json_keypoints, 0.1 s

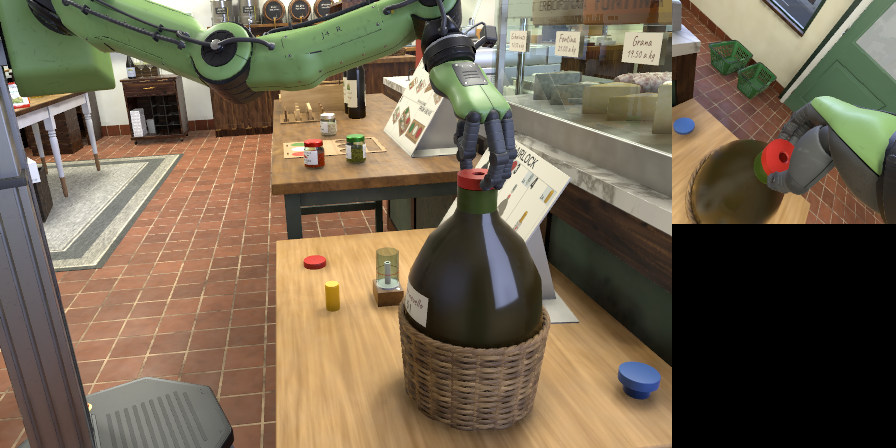R 459 -712 325, 0 1 -100, -19 -98 -1, 43, tips 15 17 124, 23 75 125, 6 75 125, -10 43 56. Base. Camera -8 -1211 510, 43 83 -35, 88 -48 -5
{"arm": {"points": [459.6, -713.7, 445.4, 465.5, -681.3, 325.9, 453.4, -742.7, 325.0], "thumb": [14.9, 17.4, 124.4], "index": [23.0, 74.6, 125.2], "middle": [6.3, 75.4, 124.7], "ring": [-10.1, 42.7, 56.3]}, "base": [0.0, 0.0, 0.000]}

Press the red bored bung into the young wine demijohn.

{"arm": {"points": [459.2, -712.2, 439.1, 463.5, -686.7, 319.4, 454.3, -733.9, 318.7], "thumb": [19.9, 63.3, 106.3], "index": [20.5, 50.0, 118.3], "middle": [5.5, 51.7, 116.0], "ring": [-10.2, 42.7, 56.4]}}
